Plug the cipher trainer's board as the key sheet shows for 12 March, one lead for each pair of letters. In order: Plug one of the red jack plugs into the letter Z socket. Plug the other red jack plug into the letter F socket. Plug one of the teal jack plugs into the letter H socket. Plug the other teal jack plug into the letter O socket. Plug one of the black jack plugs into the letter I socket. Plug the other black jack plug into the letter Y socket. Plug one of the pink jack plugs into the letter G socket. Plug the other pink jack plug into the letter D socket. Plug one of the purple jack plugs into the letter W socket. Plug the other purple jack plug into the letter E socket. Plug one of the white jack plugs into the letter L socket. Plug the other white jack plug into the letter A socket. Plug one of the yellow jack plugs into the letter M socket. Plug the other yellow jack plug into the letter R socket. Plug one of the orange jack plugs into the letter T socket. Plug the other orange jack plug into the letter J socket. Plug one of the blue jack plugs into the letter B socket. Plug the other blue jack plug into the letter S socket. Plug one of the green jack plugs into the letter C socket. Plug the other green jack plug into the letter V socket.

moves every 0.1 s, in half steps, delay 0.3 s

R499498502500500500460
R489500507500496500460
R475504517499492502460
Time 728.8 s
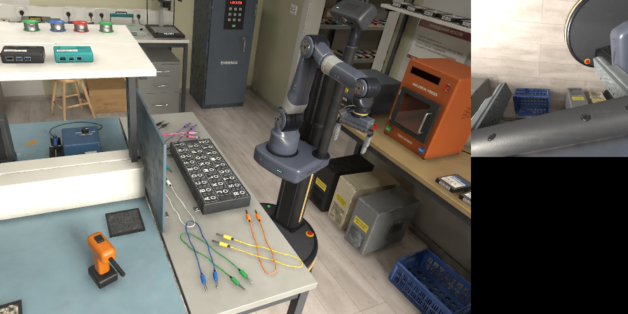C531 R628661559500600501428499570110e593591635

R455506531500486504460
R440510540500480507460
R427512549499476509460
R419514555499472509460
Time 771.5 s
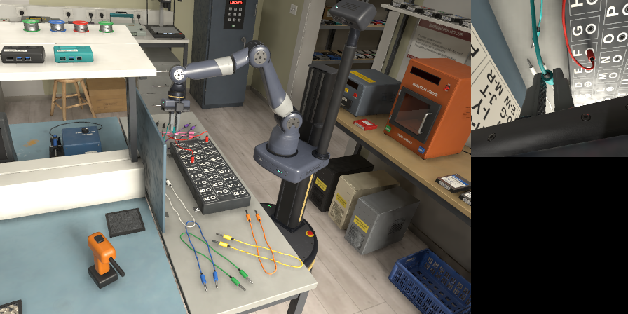C531 R458686600498597478585514551013e537604636

R514500523531498522500
R514500523530496523500
R514500523529494525500
R516502524527492524500
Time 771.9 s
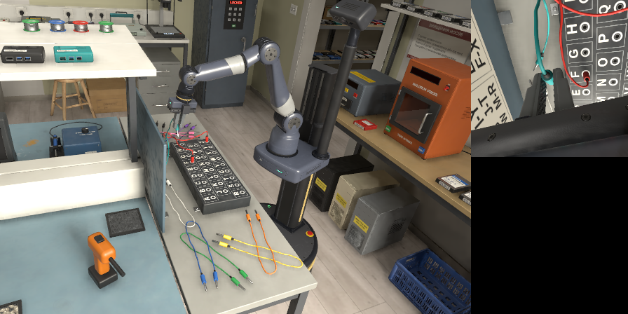C531 R461685605482598501583514554013e546600634

R516504524527490521500
R515508526527486521500
R515516526527484521500
R516530527528482520500
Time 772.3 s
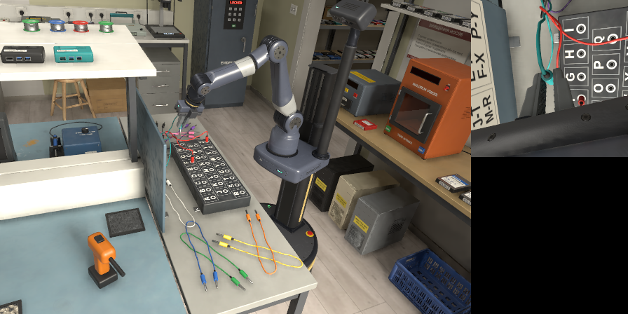C531 R464685610465591521578516561013e553597633

R517544525527480514500
R513562520523482505500
R509570515518486497500
R504560509513492494500
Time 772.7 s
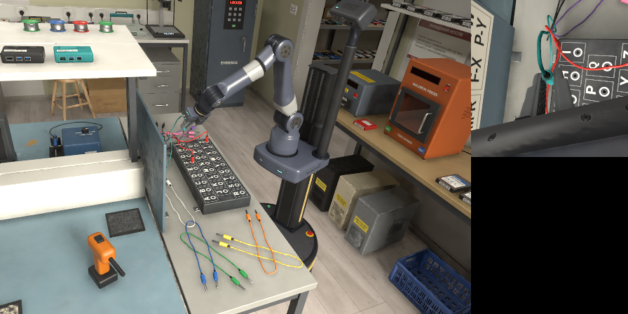C531 R467689615448579534567513573013e557596633

R503542507509498494500
R502522504
R502506501
hold
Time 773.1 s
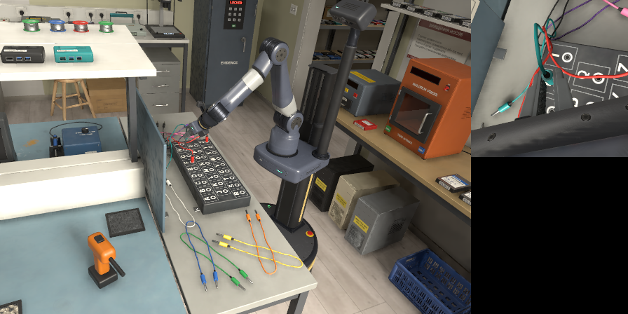C531 R469702618445574539559502581013e552599628

hold
hold
hold
R499500502
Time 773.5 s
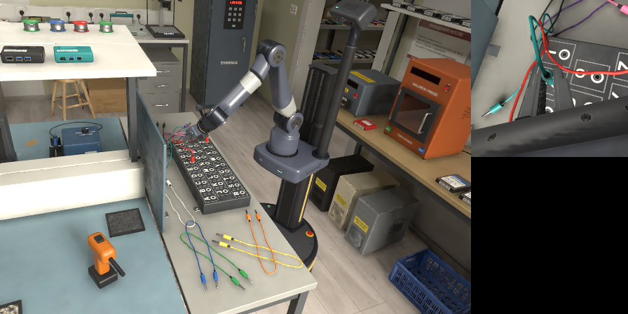C531 R469705618446574540559500581013e550600627

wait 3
R498504503
R497510505503500499500
R497512505
R499508502
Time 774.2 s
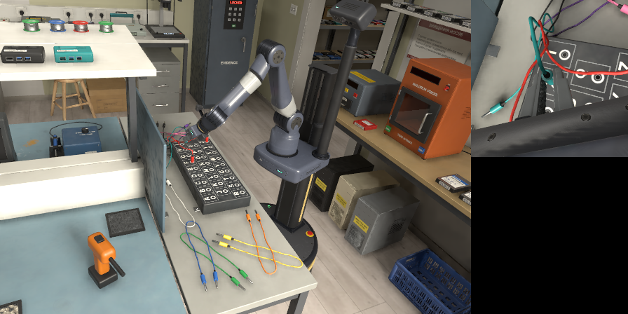C531 R469705618446574540559500581013e550600627

R501510503
R502514501
R502516501
R500514500
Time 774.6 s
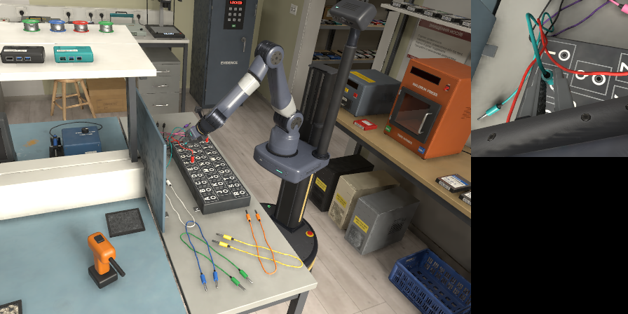C531 R469707619446574541559499581013e548601626

R499508502
hold
hold
hold
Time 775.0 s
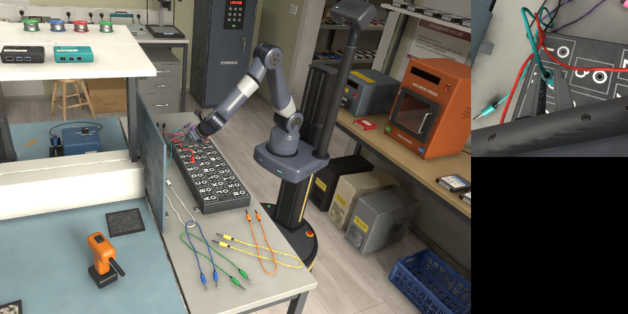C531 R469711619446574541559499581013e546602625

R499510502
R499518502
R501524503
R501522503
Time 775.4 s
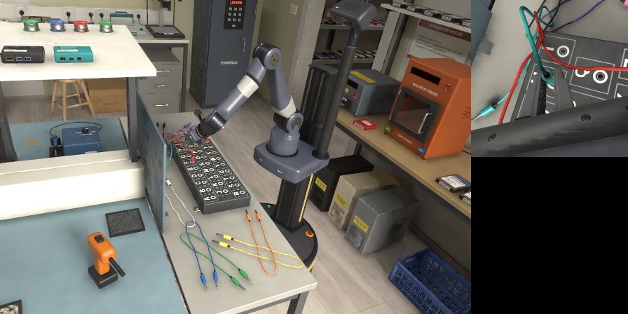C531 R469711619446574541559499581013e546603625

R499524502
R499526502
R499520502
R499518502
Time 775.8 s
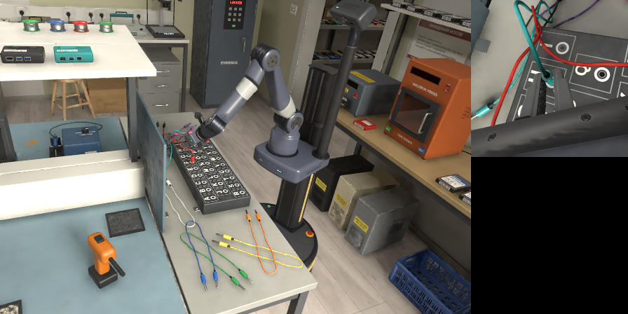C531 R469714619446573541559499581013e544604623

hold
R499516502
R501510503
R501502503
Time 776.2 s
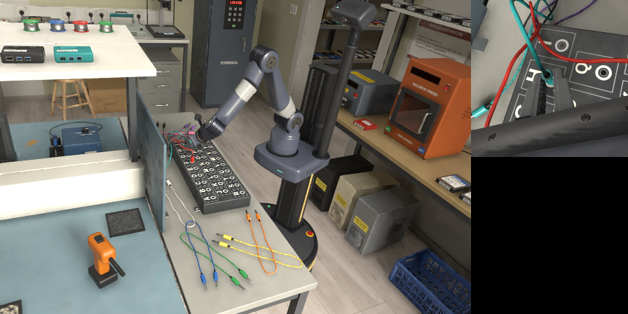C531 R469716619445573542559499580013e542605622

R499498502
R499494502
hold
hold
R499494502500500500514
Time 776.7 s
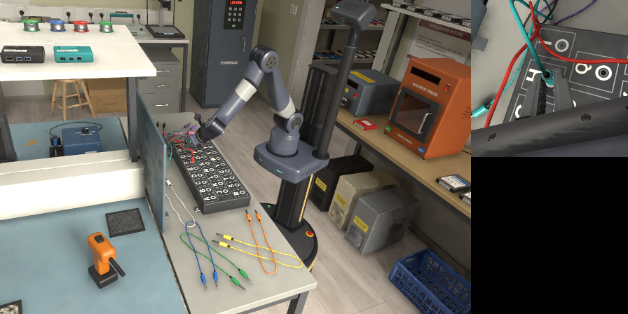C531 R469716619446573541559499581013e543605622

hold
R502496501
hold
R507494497
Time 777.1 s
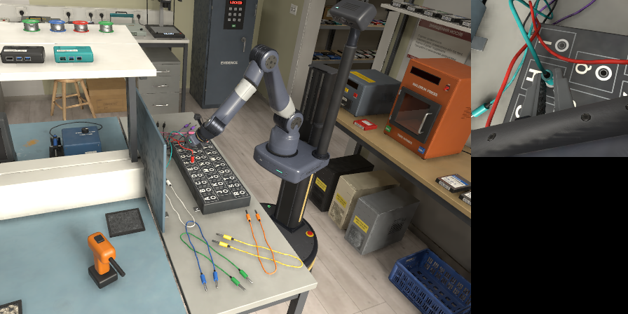C531 R469716619447574541559498581013e543605623

R518480490
R528462482
R535444477
R540428473500500500503
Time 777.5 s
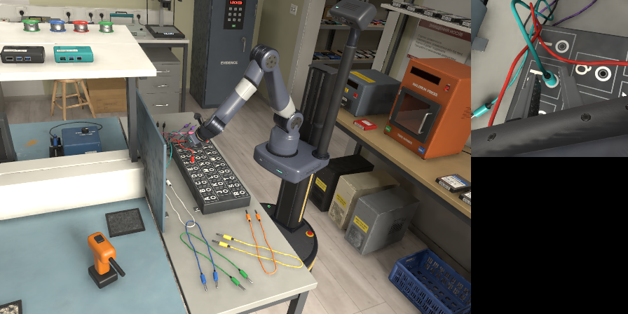C531 R469715619447574541559498581027e544604623

R544414471
R529418476493504500503
R503434483481512500500
R482456487474520496500
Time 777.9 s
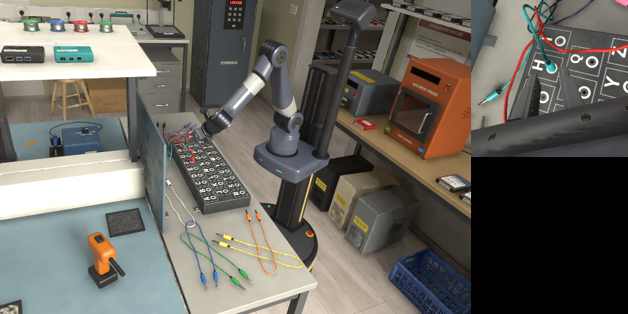C531 R475706615446574541559498581027e554599626

R474472489470522491500
R474484489470520488500
R474490489470520488500
R475494487470520488500
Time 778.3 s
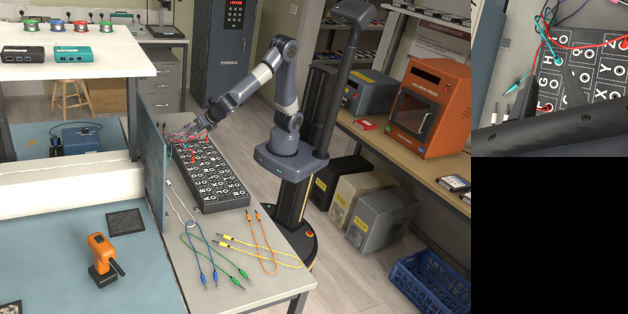C531 R478689609450579536566507575033e561595631

R475496487470518488500
R474496489468516487500
R474498489469514485500
R474498489468514487500
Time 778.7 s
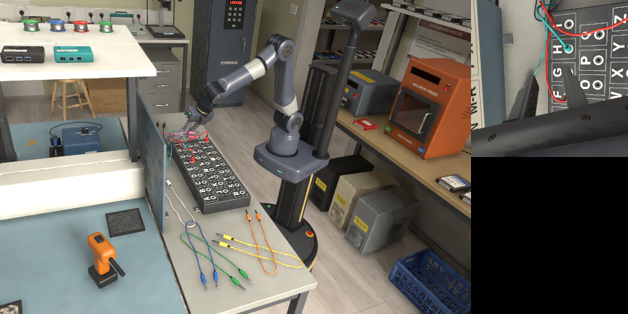C531 R472687606462589524577517561033e558595633

R473498486468514487500
R475498487468514487500
R472498488468514487500
R472500488467512489500
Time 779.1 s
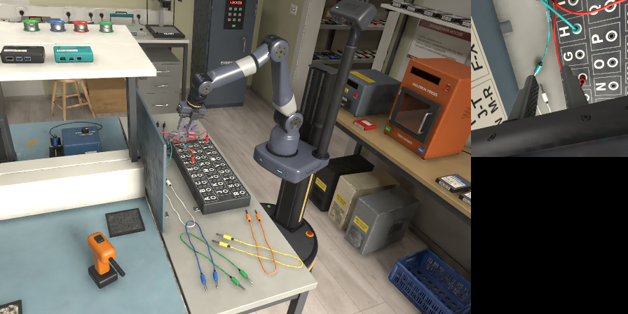C531 R466687603473596505586522547033e553597635

R472504488465512488500
R474512489466510486500
R474520489466510486500
R472536488467512484500
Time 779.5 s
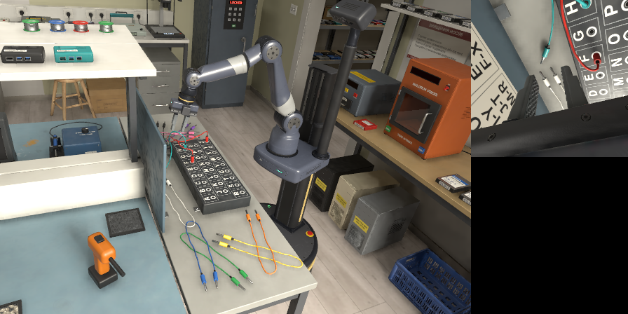C531 R460686600481597484592524532033e546599637

R474554489469512481500
R479572489473510479500
R484588492479508480500
R487594494486506482500
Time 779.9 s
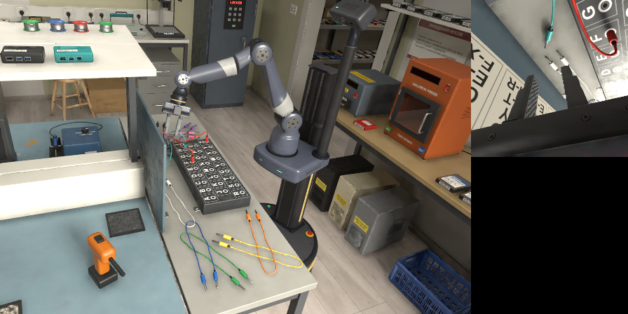C531 R454691598488591461596520518033e537604639

R493590496493504484500
R498572499498502487500
R502552501500502493500
R501530503500502496500
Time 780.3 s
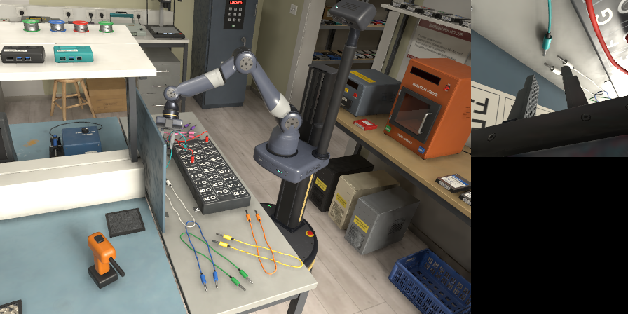C531 R450710596499585447599507509033e522616639

R502512501
R500500500500500500500
hold
hold
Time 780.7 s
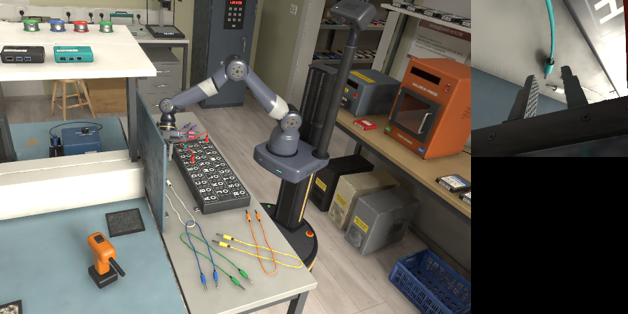C531 R450722595504584446600500508033e516623638

R504506493504510500500
R505512484509520501500
R505518477509526501500
R503524476509524501500
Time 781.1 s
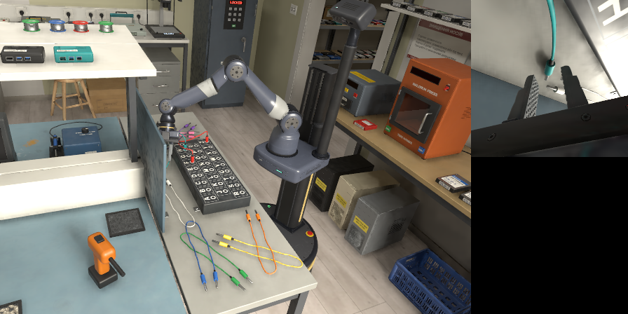C531 R449722595504584446600500508033e515624638

R502526478507514500500
R502526482
R501518491
R500512496
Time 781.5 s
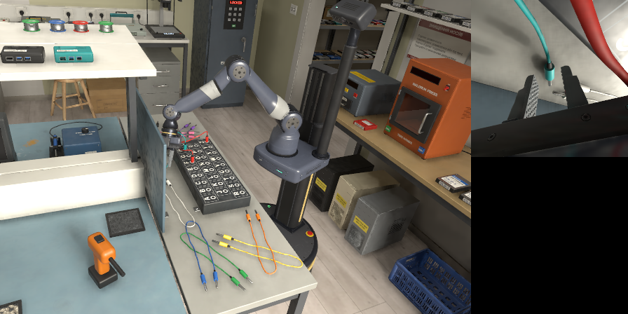C531 R450727590495588452599500490033e517622634

R501506498
hold
hold
R502498501500502500468
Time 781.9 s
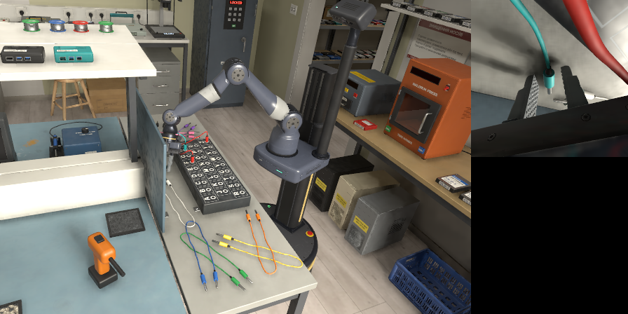C531 R450731588495588453599500489033e516625632

hold
hold
hold
hold
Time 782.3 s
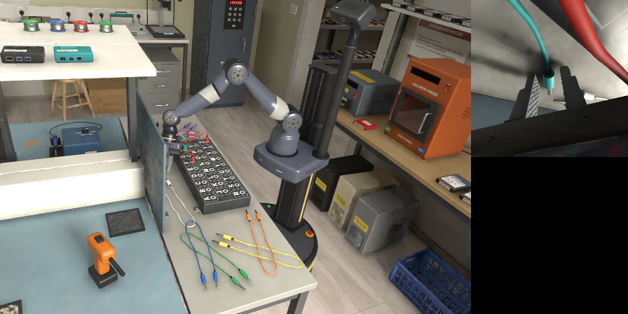C531 R450731588495588453599500488025e516625632

hold
R502496501499500502500
R502482501498498503500
R502462501499498506500
R503438502499500509500
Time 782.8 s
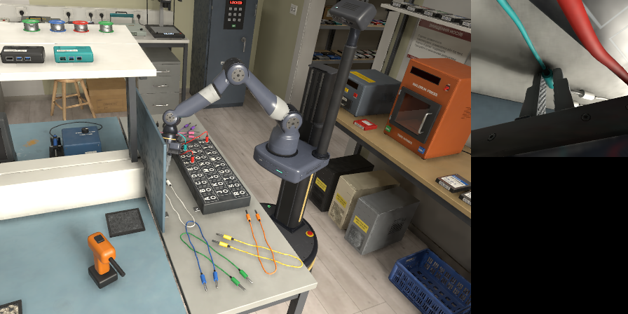C531 R450731588495588453599500488013e516625632

R503418502500500512500
R505404503502498515500
R510394504506494518500
R515394507509494520500
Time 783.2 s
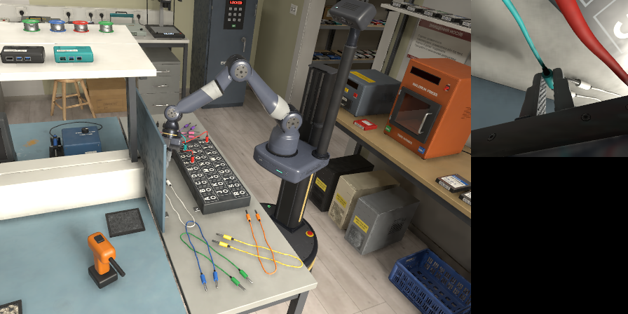C531 R450724588491588452599504489013e520620633

R516396508514492523500
R521406508520490524500
R524418510523490524500
R526432511526490523500
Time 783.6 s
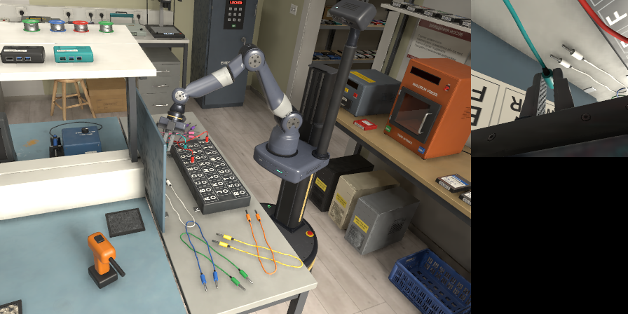C531 R452702589481588456598517492013e533607635

R528448512530490521500
R528462512531490519500
R527474514531490519500
R527482514531490519500
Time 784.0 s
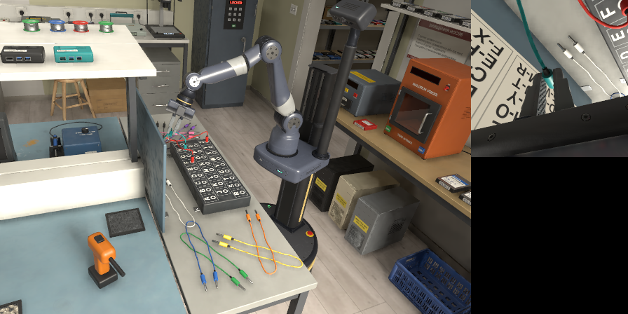C531 R456684591468590469594535504013e548598637

R528488512531490519500
R528492512532488517500
R527496514532488517500
R527500514530488516500
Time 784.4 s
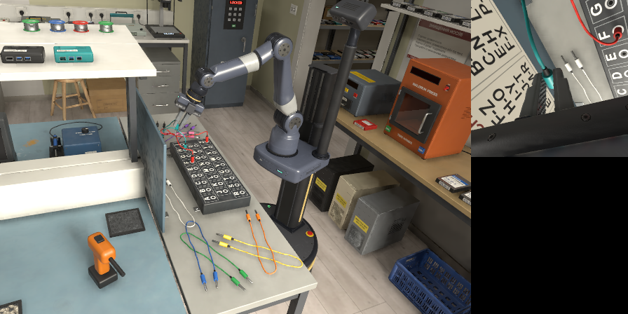C531 R462678594457589487587545521013e558594637

R527502514530486516500
R527500514531484519500
R527500514529484518500
R527500514527484517500
